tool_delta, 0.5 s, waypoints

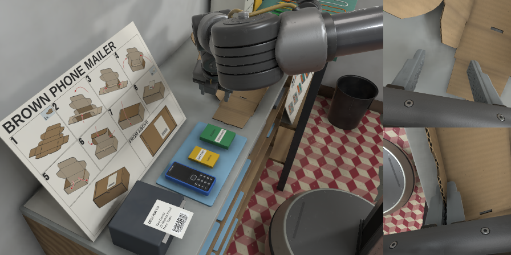R 282 648 911, -30 94 -14, -87 -21 44, 3. L 82 624 780, 8 91 40, 94 7 -35, 60. Base. Camera 1524, 2 70 72, 100 -2 0

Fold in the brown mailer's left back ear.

R500499501501500500498 L526546528506522501500 B500500500
